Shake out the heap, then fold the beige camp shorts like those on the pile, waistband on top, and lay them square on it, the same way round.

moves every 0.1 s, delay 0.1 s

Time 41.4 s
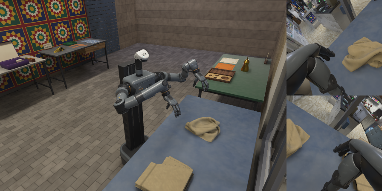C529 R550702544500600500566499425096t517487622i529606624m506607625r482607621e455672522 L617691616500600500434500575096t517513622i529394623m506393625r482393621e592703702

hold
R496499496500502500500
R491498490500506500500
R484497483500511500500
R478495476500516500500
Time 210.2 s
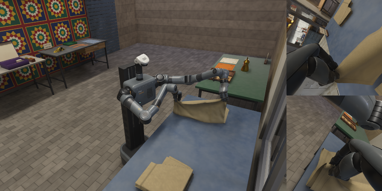C529 R570727629505600506559492580000t515536624i524553625m506553625r487549621e496713543 L660701580528594481548503588000t515462623i524448625m506449625r487452621e604692664

R512504523e515491512 L522507540500500499500e499497520
R512506523500501500500e515484510 L522511540500500498500
R512508522e513488511 L522514540
R511509521501501499500 L521517537501499499500
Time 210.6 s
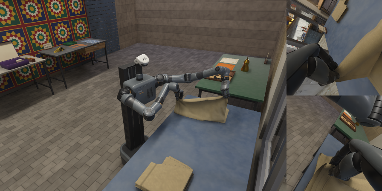C529 R576730640505600506560492580000t515536624i524553625m506554625r487549621e505708550 L671706600530593481548502588000t516462623i524448625m506449625r487452621e604692674

R511511520 L521520536501499499500
R510513519501501500500 L519523534500499499500
R510514518 L518525532500499499500
R509516517 L517528530500499498500
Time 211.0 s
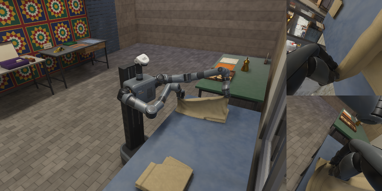C529 R580735647506600507561491579000t515536624i524553625m506554625r487549621e508709555 L679714613531593481547502588000t516462623i524448625m506449625r487452621e603693678

R509517515501501499500 L516530527
R507518513 L514533525
R506519512e505499508 L513535522500500499500
R505521511500501500500e505492505 L511536519500499498500
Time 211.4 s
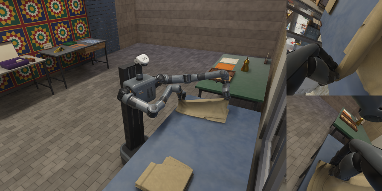C529 R584742653506600508561490578000t515536624i524553625m506554625r487550622e511711561 L686728624533593481547502588000t516462623i524448625m506449625r487452621e603696680

R505520509e505488503 L509536516
R503518507501501500500e504489502 L507533513
R502516504501501499500e504489501 L505529509501500499500
R501514502e502492500 L503525505
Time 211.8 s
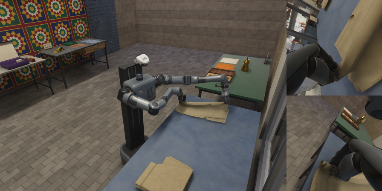C529 R586750657506600508562490578000t515536624i524553625m506554625r487550622e513707563 L690743631534592481546501589000t516462623i524448625m506449625r487452621e602700679

R500513502500501500500e501497501 L502523504500499499500
R500511502e501497501 L502520503500499499500
R500511501501501500500e501496500 L501518502500500499500
R500509499e501494499 L501515500
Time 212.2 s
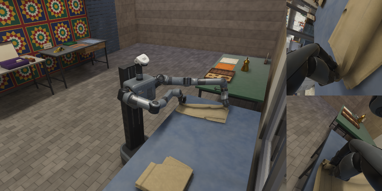C529 R587755658507599508563490577000t515536624i524553625m506554625r487550622e514704564 L691752632535592482545500589000t516462623i524448625m506449625r487452621e602704678

R499507499e501496500 L500514500
R499505499e500497499
Re500498499 L500503500
R499500500 L500500500
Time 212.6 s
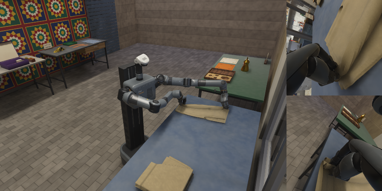C529 R587758658507599508563489577000t515536624i524553625m506554625r487550622e515702564 L691757632536592481545500589000t516462623i524448625m506449625r487452621e602705676

hold
hold
R498495498 L498491496
R496489496 L495480492
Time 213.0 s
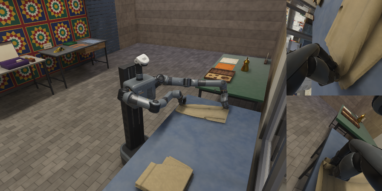C529 R587758658507599508563489577000t515536624i524553625m506554625r487550622e515702564 L691757632536592482545500589000t516462623i524448625m506449625r487452621e602705676

R494483493 L492469486
R492479490 L489462481
R492478488 L487460477e498490513
R492479487 L486462476
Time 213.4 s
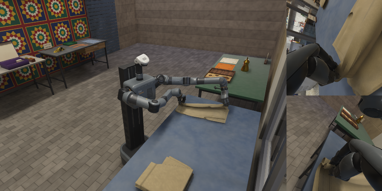C529 R585751655507599508563489577000t515536624i524553625m506554625r487550622e513699560 L687743626536592482545500589000t516462623i524448625m506449625r487452621e601704682

R491481486 L486464476
R491482486 L485467474
R491484486 L485470473
R491486485499499501500 L484473472
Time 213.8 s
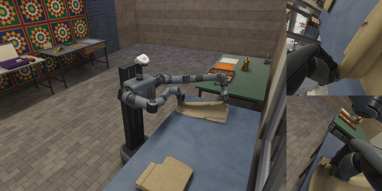C529 R580742648507599509563489577000t515536624i524553625m506554625r487550622e509694552 L680727614536592482545500589000t516462623i524448625m506449625r487452621e601700684

R490487483 L483475471499501501500
R489488482499500501500 L482476468
R489489481499500501500 L481477466499501501500
R489490480499499501500 L480478465
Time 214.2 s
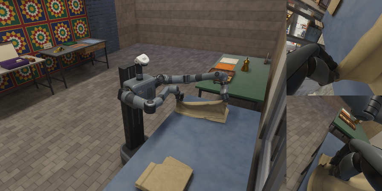C529 R577737641506600507563490577000t515536624i524553625m506554625r487549621e505692547 L673718602535592481546501589000t516462623i524448625m506449625r487452621e602699682

R489490480499499501500 L479481464498501501500
R488492480498499501500 L480484464
R490494483 L483487469e503495486
R493496488 L488491478499500501500
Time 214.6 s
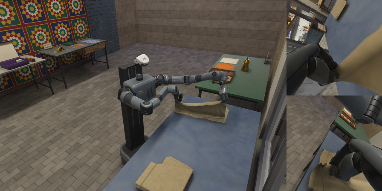C529 R571733632505600506562493578000t515536624i524553625m506554625r487549621e498689540 L664710586534592479547503588000t516462623i524448625m506449625r487452621e603697674

R498500496499500501500 L497498495
R503503505 L506505511
R507506512 L514510523499501500500
R508507516499499501500e514497512 L517513528499501501500
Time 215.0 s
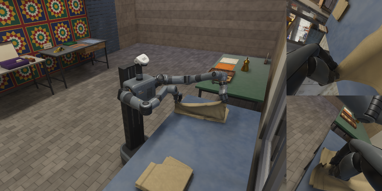C529 R572734633504600505562494578000t515536624i524553625m506554625r487549621e499690541 L665711588533592478547504588000t516462623i524448625m506449625r487452621e603697675

R508508516 L517515529499501501500
R508509514499500501500 L516517527499501501500
R507510513499500501500 L515519525
R507511513 L514520524500500501500
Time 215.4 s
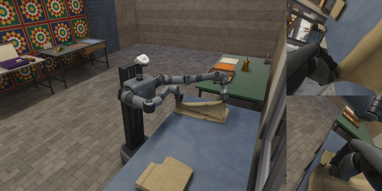C529 R575738639502600503561496579000t515536624i524553625m506554625r487549621e504689545 L672717598531592477548506588000t516462623i524448625m506449625r487452621e603699678

R506512513500499500500 L513521523500500501500
R506512512 L512522521
R506513511499500500500 L511526520
R505514511 L511527519
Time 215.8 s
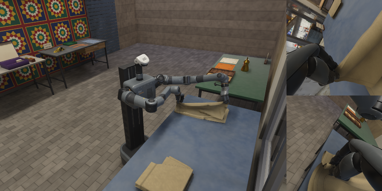C529 R578743644502600503560497580000t515536624i524553625m506554625r487549621e508691551 L677727608530592476548507587000t516462623i524448625m506449625r487452621e602701680

R505515510 L510529518e499504502
R505515509 L510531517
R504515508 L509531515
R504516508 L508532514
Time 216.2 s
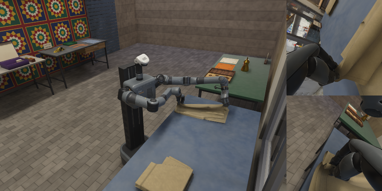C529 R580749648502600502560497580000t515536624i524553625m506554625r487549621e511694555 L682740615530592476548507587000t516462623i524448625m506449625r487452621e602703681

R504516507 L508532513
R503517506 L507532511
R502514504 L505526508
R501510503 L503518505
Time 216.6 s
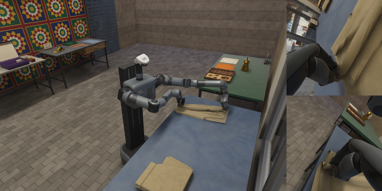C529 R582756651502600502560497580000t515536624i524553625m506554625r487550621e513698559 L685754621530592476548507587000t516462623i524448625m506449625r487452621e601707677

R501505501 L502509503
L501503501
hold
hold
R499496499 L499492497
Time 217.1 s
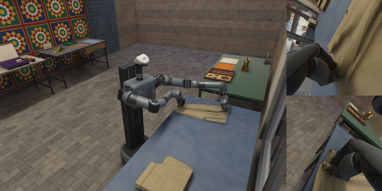C529 R583758651502600502560497580000t515536624i524553625m506554625r487550621e513699560 L686757622530592476548507587000t516462623i524448625m506449625r487452621e602708675

R498492497 L497482493
R496487495 L493471489
R495483493 L490465486
R495482492501500500500 L489463484
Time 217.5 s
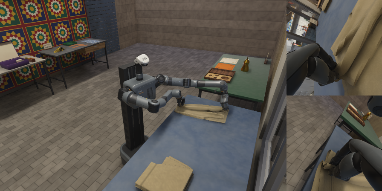C529 R582755650502600502560497580000t515536624i524553625m506554625r487550621e512698558 L684751619530592476548507587000t516462623i524448625m506449625r487452621e601707678

R495482492 L489463482e501490506
R495483491 L489465481e501489504
R495484491 L488467480e502490501
R495485491 L487468479499501500500e502492498
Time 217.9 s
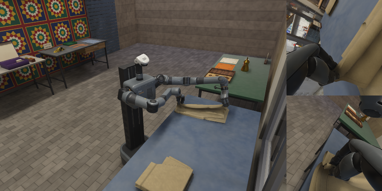C529 R580748647502600503560496580000t515536624i524553625m506554625r487549621e510695554 L680736612530592477548506587000t516462623i524448625m506449625r487452621e602703681

R494485490 L486470478e502492497
R494486489 L486471477
R494486488 L485473475
R493486488 L484473473
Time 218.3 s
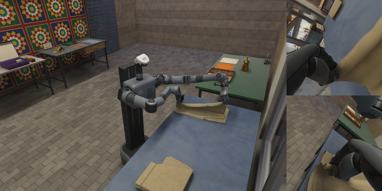C529 R577741642502600503560496580000t515536624i524553625m506554625r487549621e507691549 L673721601530592476549507587000t516462623i524448625m506449625r487452621e602699679

R492487487e491491488 L483475473500500501500
R492488486 L483475472
R492488486 L483476471
R492489486 L483476471
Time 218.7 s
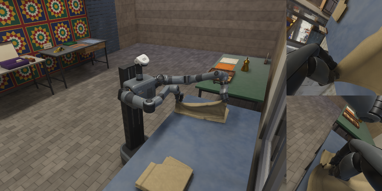C529 R574736637502600503560496580000t515536624i524553625m506554625r487549621e504689545 L667712591529593476549507587000t516462623i524448625m506449625r487452621e603698675

R492491486 L483478473e502491486
R493493489 L486482478e501492489
R495495492 L490487484e501494491
R498498496 L494494492
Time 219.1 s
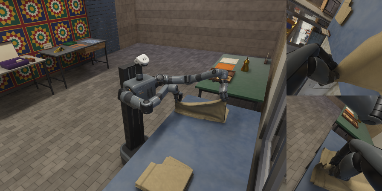C529 R571732631502600503560496580000t515536624i524553625m506554625r487549621e498687540 L659702579530593476548507587000t516462623i524448625m506449625r487452621e604694668

hold
hold
hold
hold
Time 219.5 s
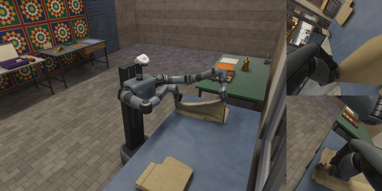C529 R571732630502600503560496580000t515536624i524553625m506554625r487549621e498687540 L658701578530592476549507587000t516462623i524448625m506449625r487452621e604694668

L500499499
hold
hold
hold
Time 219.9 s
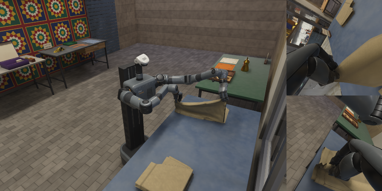C529 R571732630502600503560496580000t515536624i524553625m506554625r487549621e498687540 L658701578530592476548507587000t516462623i524448625m506449625r487452621e604694668

hold
hold
hold
hold
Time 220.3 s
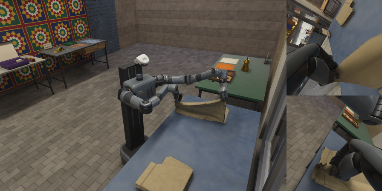C529 R571732630502600503560496580000t515536624i524553625m506554625r487549621e498687540 L658701578530592476549507587000t516462623i524448625m506449625r487452621e604694668

hold
hold
hold
hold
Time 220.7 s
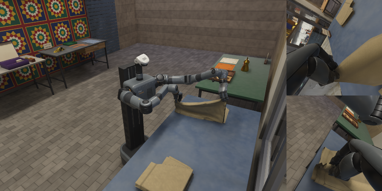C529 R571732630502600503560496580000t515536624i524553625m506554625r487549621e498687540 L658701578530592476549507587000t516462623i524448625m506449625r487452621e604694668

hold
hold
hold
hold
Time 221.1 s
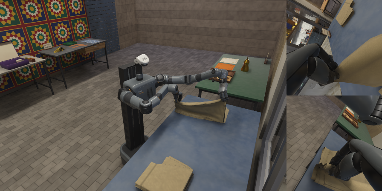C529 R571732630502600503560496580000t515536624i524553625m506554625r487549621e498687540 L658701578530592476549507587000t516462623i524448625m506449625r487452621e604694668

hold
hold
hold
R500500501 L502500504
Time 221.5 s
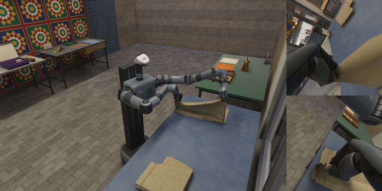C529 R571732630502600503560496580000t515536624i524553625m506554625r487549621e498687540 L658701578530592476549507587000t516462623i524448625m506449625r487452621e604694668

R501500502 L504500507
R501501504500500499500 L507501511
R502501505 L508502513
R502502505 L508503513
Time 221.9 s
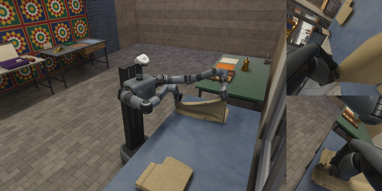C529 R571732631502600503560496580000t515536624i524553625m506554625r487549621e499687541 L660701581530592476549507587000t516462623i524448625m506449625r487452621e604694669

R502503504 L507505511
R501504504 L506508509
R501504503 L505510507
R501504502 L503510506
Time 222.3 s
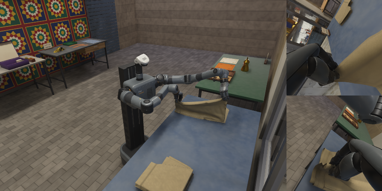C529 R572733633503600503560496580000t515536624i524553625m506554625r487549621e500687542 L664705586530592476549507587000t516462623i524448625m506449625r487452621e604695672

R501503502 L502510504
R501503503 L502509505
R502504504 L504511508
R503507506 L507514512
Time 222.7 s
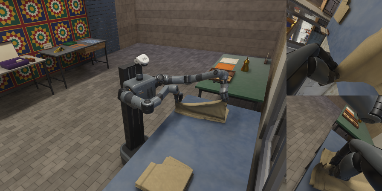C529 R573735634503600503560496580000t515536624i524553625m506554625r487549621e501688543 L665709588530592476549507587000t516462623i524448625m506449625r487452621e603697674

R503509508 L509518516
R504510508 L510520518
R504509508 L510521518
R504509508 L510520518
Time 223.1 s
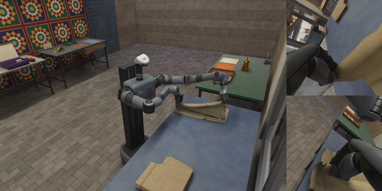C529 R575739638502600503560496580000t515536624i524553625m506554625r487549621e504690546 L670718596529592476549507587000t516462623i524448625m506449625r487452621e603700677

R504510509 L509519517
R504510509 L509520518
R504509508 L509521518e498504507
R504510508 L510521518e498501507
